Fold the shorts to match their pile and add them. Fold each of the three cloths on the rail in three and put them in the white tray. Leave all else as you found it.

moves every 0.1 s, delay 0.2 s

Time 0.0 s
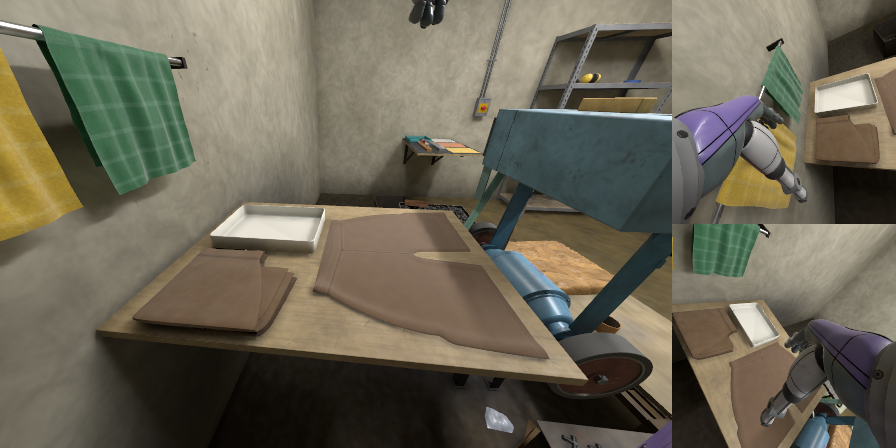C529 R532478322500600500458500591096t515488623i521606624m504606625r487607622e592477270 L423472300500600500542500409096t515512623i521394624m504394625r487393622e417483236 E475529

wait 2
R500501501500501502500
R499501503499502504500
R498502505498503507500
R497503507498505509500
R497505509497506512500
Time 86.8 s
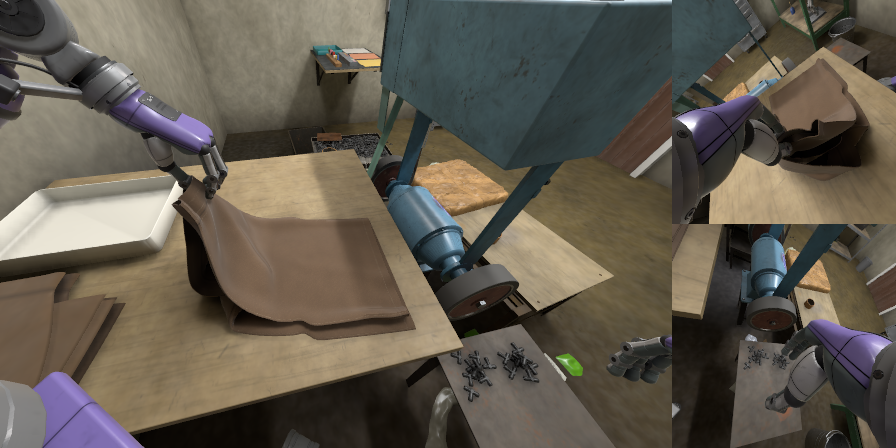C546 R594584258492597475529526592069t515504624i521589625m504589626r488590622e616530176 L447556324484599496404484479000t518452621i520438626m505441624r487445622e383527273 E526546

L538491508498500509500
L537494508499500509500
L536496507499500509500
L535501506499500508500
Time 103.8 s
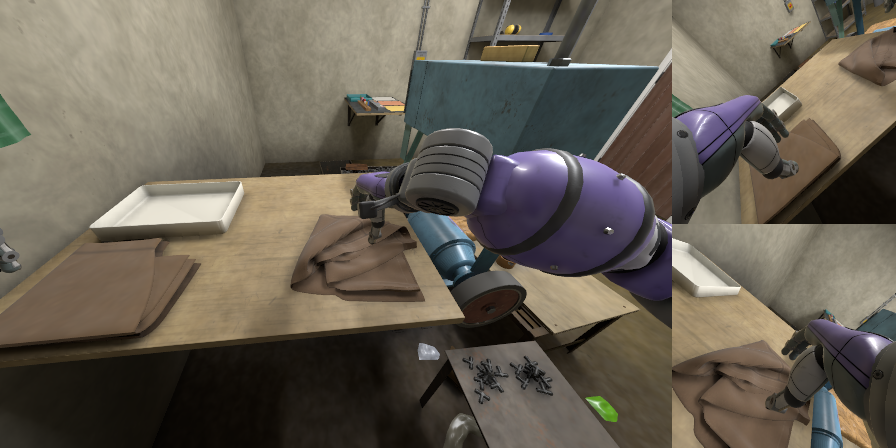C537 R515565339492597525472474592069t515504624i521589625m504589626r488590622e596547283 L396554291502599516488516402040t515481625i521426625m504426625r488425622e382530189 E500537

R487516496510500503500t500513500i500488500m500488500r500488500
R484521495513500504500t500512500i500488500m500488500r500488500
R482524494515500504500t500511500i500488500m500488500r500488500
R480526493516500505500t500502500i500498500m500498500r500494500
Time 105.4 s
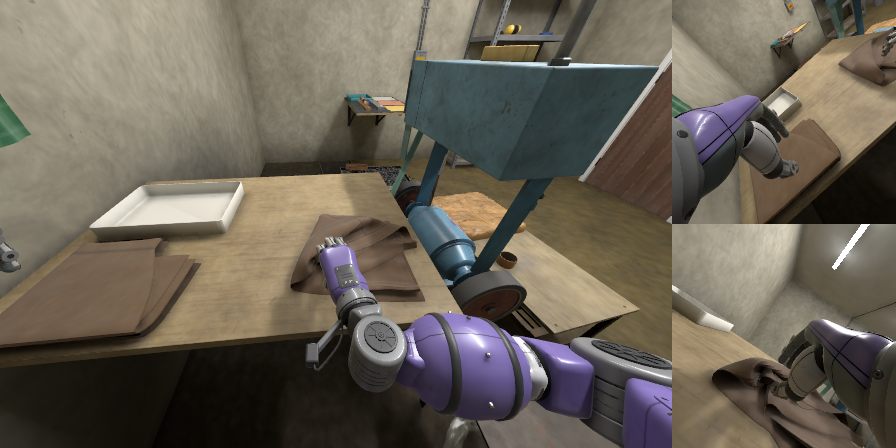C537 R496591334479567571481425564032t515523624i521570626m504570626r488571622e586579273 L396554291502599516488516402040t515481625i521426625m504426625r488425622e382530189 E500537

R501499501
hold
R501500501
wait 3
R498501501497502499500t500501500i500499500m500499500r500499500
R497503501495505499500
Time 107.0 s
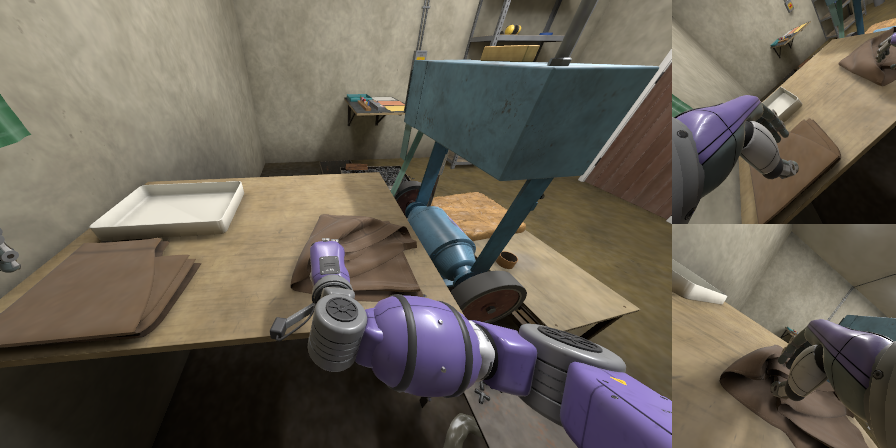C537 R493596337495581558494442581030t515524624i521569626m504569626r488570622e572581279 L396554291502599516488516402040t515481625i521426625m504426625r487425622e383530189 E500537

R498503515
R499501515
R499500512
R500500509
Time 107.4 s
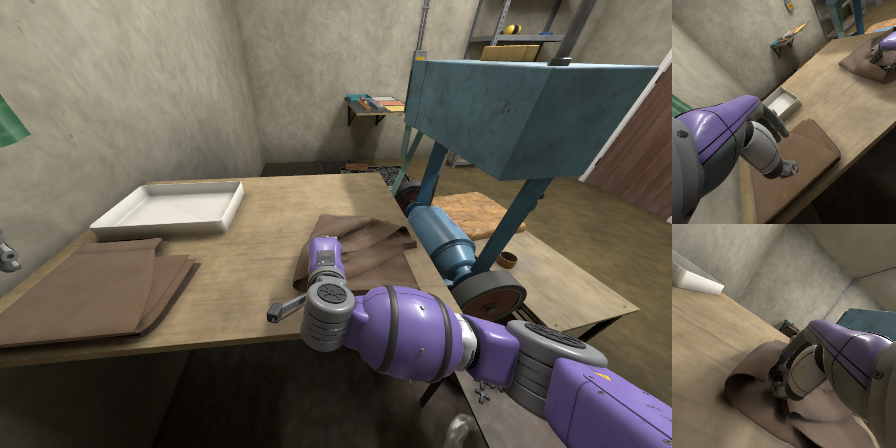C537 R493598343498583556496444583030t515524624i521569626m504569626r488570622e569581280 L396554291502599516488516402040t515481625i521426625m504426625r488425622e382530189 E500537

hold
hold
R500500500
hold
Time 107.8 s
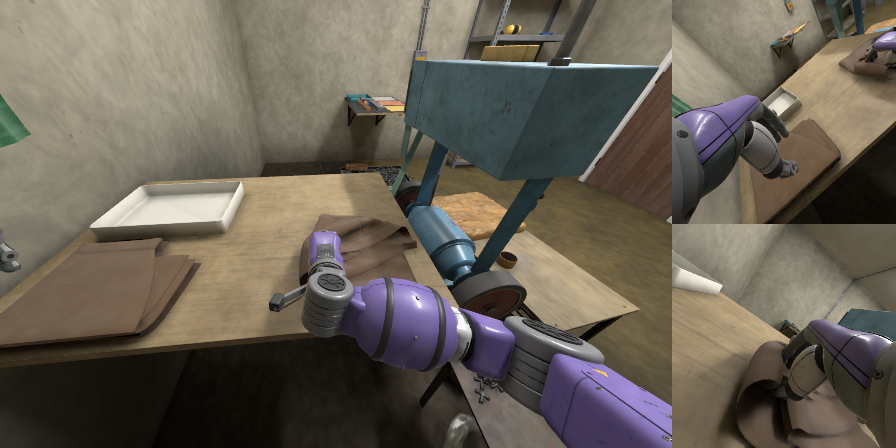C537 R492598347497583556496444583030t515524624i521569626m504569626r488570622e568580281 L396554291502599516488516402040t515481625i521426625m504426625r488425622e382530189 E500537

Rt500503500i500498500m500497500r500497500
Rt500506499i500496499m500497499r500493500
R500501501t501513497i500492498m500496498r500493500
Rt501515496i500491498m500495498r500494500
Rt500509498i500495499m500497499
Rt500505499i500496499m500497500r500498500
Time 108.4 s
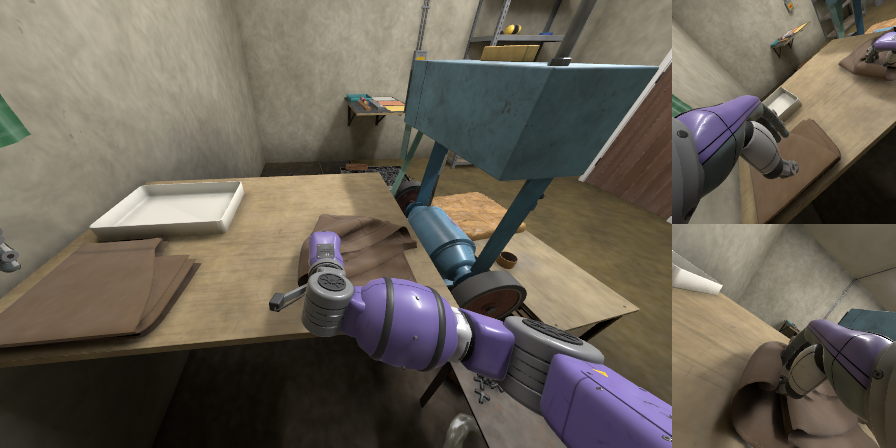C537 R492598347497583556496444583016t516533623i521563624m504566624r488563622e568580281 L396554291502599516488516402040t515481625i521426625m504426625r488425622e382530189 E500537

Rt500505499i499496499m500497500r500498500
R501500500t501508498i499494499m500496500r500498500
Rt501512496i499492498m500495499r500497500
R501501500t501509497i500493498m500496499r500497500
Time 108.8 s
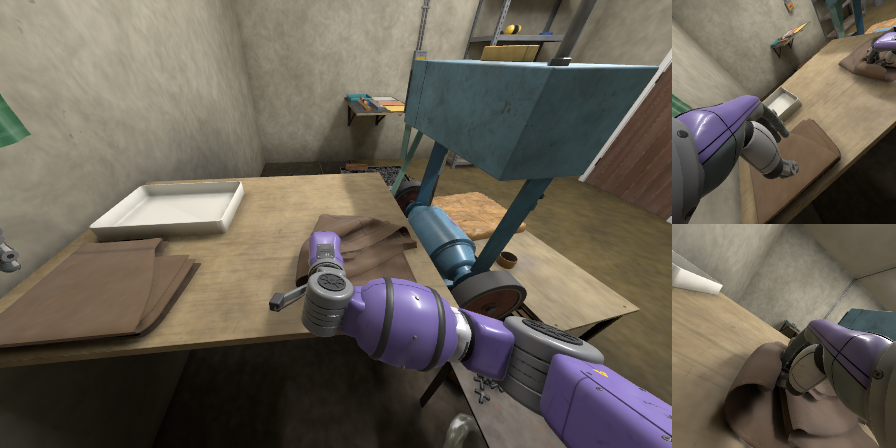C537 R492598347497583556496444583004t516541621i521558623m504561624r488560622e568580281 L396554291502599516488516402040t515481625i521426625m504426625r488425622e382530189 E500537

Rt501510496i500492497m500496499r500497500
Rm500496499r500497500
Rt502513495i500489497m500496499
Rt502519491i500486495m501494498
R501501501t502520491i499485495r500498500
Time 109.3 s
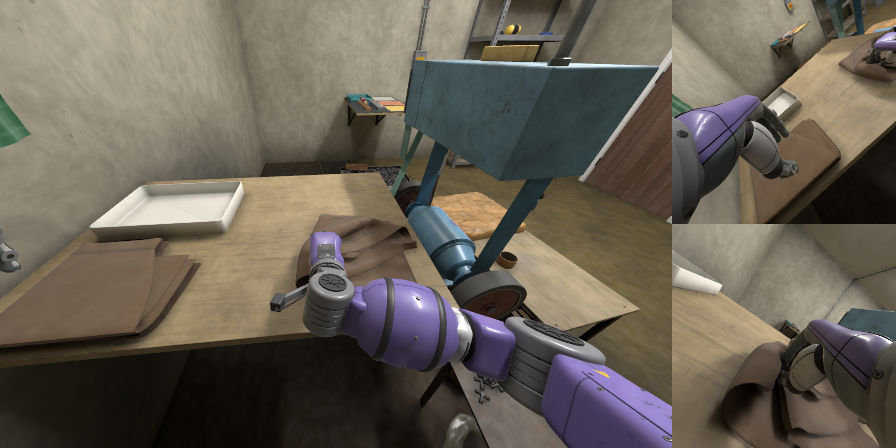C537 R493599347497583556496444583000t516542621i521557624m504557624r488556622e569581281 L396554291502599516488516402040t515481625i521426625m504426625r488425622e382530189 E500537

Rt502521490i498485494m501494498
Ri498484494m500494498r500498500
R501500500t503522489m500493497r500498499
Ri500483493
Ri500483493r500498500
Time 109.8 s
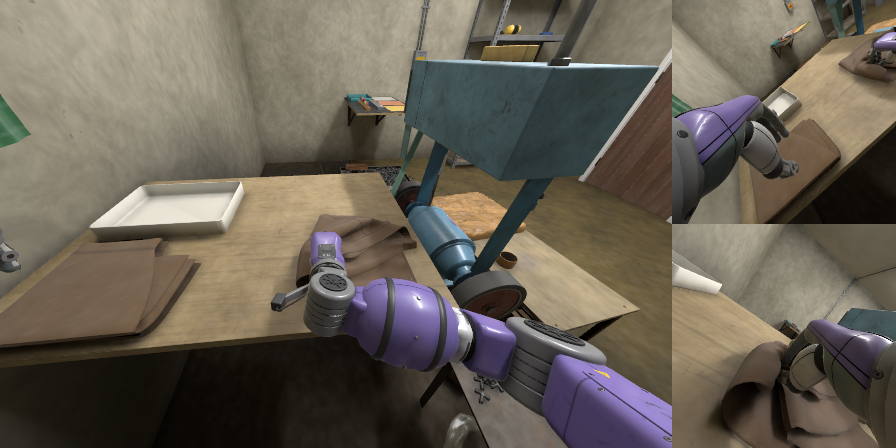C537 R493599347497583556496444583000t515543622i520557625m505556624r488554622e569581281 L396554291502599516488516402040t515481625i521426625m504426625r487425622e382530189 E500537

R500501501m500493497
Rt504523489
hold
Ri500482493
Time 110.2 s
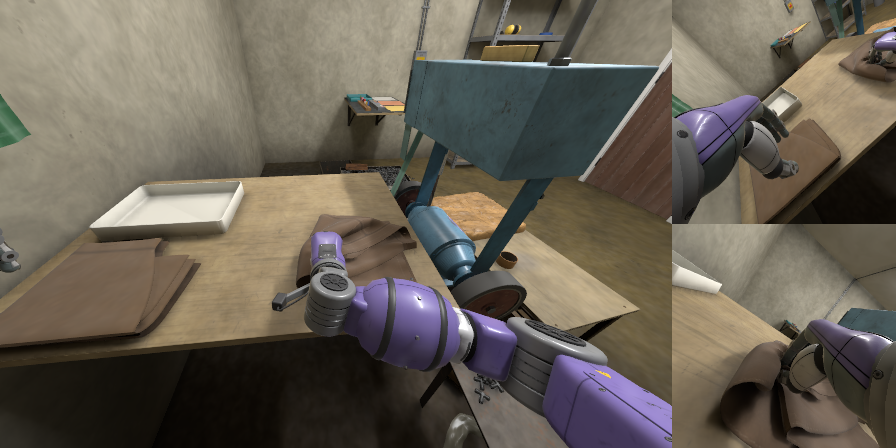C537 R493599348497583556496444583000t515542622i519557625m504555624r488552622e569580281 L396554291502599516488516402040t515481625i521426625m504426625r488425622e383530189 E500537

Rm501493497
R501500500r500499500
R503498498500499500500t504524488m501492497e506496501
R506495496501498500500
R510492495501496500500
R513490495501495500500i502482492r500499499
R515489496502495500500t504525488
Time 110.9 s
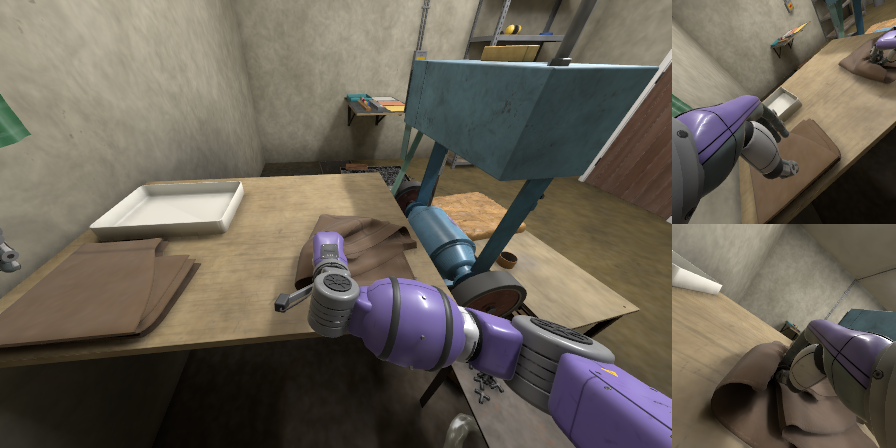C537 R494598347496582556495443582000t515542622i518556625m504554624r488551622e571579281 L396554291502599516488516402040t515481625i521426625m504426625r487425622e383530189 E500537

R516489496502494500500
R517490498502492500500i495484493
R517490500502491501500
R518490501502491501500e530484492
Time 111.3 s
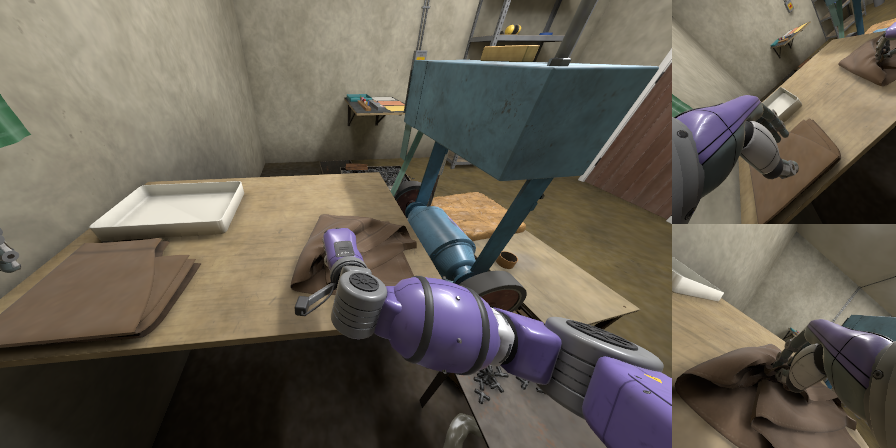C537 R500594345492581558489442580000t516543622i526554625m505555625r488550621e581577278 L396554291502599516488516402040t515481625i521426625m504426625r488425622e383530189 E500537

R517492501501491501500i499483492
R514494501501492500500m500491496
R510495501501494500500r500499500
R505498500i496484493
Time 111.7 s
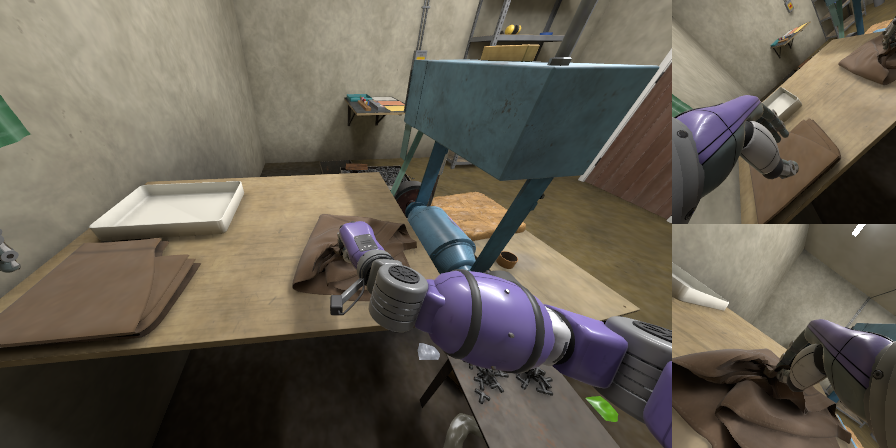C537 R507590345484579558479439577000t514543622i521555625m504556625r488550621e593571275 L396554291502599516488516402040t515481625i521426625m504426625r487425622e382530189 E500537

hold
hold
Ri500482492
hold
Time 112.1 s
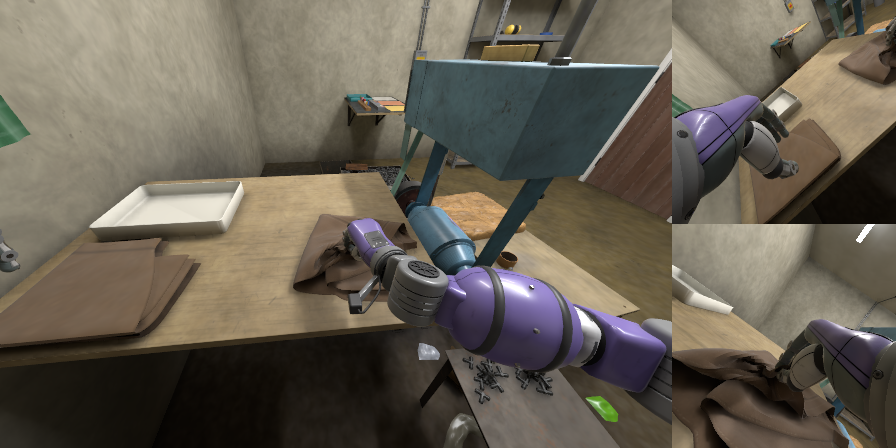C537 R510588345480579558475439575000t513544622i520555625m503555625r488549621e597569273 L396554291502599516488516402040t515481625i521426625m504426625r488425622e382530189 E500537

hold
Rm502490495
hold
R500501500
hold
R500500500
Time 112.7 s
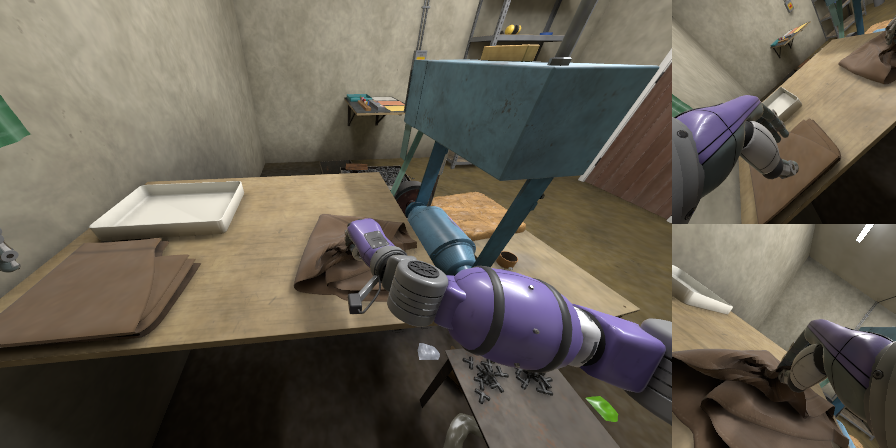C537 R510588345481579558475439575000t511544622i517555625m504556626r488549621e597569273 L396554291502599516488516402040t515481625i521426625m504426625r488425622e382530189 E500537

hold
R502499501500498500500
R507498502500496500500
R513497504500493500500
R517496505500490500500
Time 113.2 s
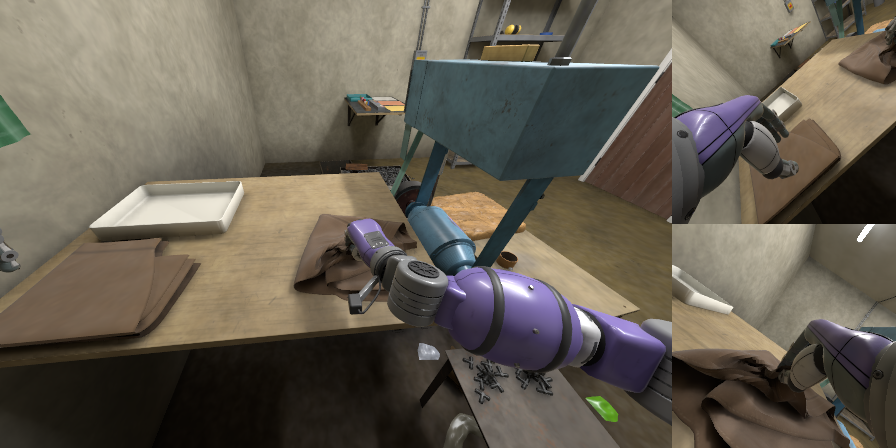C537 R510589345480579558474439575000t511544622i517555625m504557626r488549621e598568273 L396554291502599516488516402040t515481625i521426625m504426625r487425622e383530189 E500537

R521496507500487500500
R523497507500486500500
R524498507500486500500
R524498507500486500500
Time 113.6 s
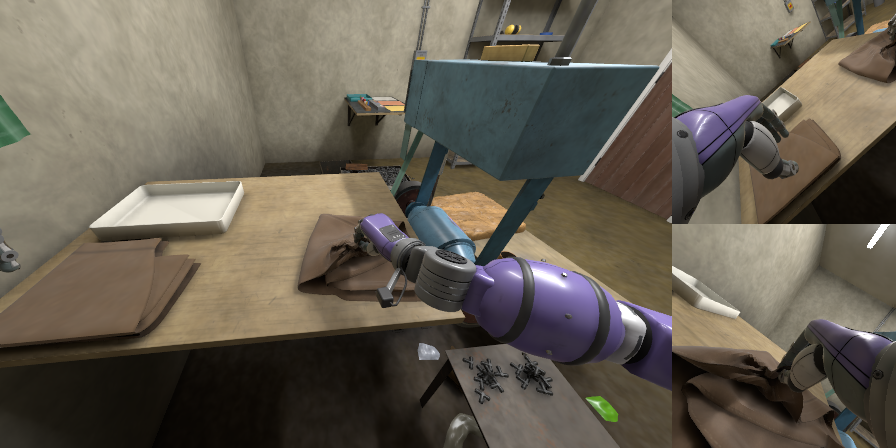C537 R516587347472579555464439570000t511544622i517555625m504557626r488549621e606562268 L396554291502599516488516402040t515481625i521426625m504426625r488425622e383530189 E500537

R524498508500486500500
R523499508499486501500
R523501508499487501500
R523501509500488500500
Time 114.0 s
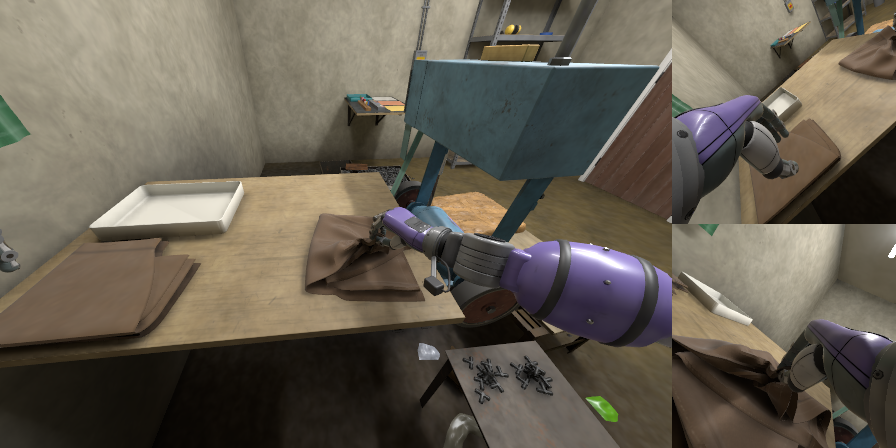C537 R526586350462579548450439561000t511544622i517555625m504557626r488549621e613552264 L396554291502599516488516402040t515481625i521426625m504426625r488425622e382530189 E500537

R523503508500488500500
R523504508500487500500
R522506508499488500500
R521506508499489500500
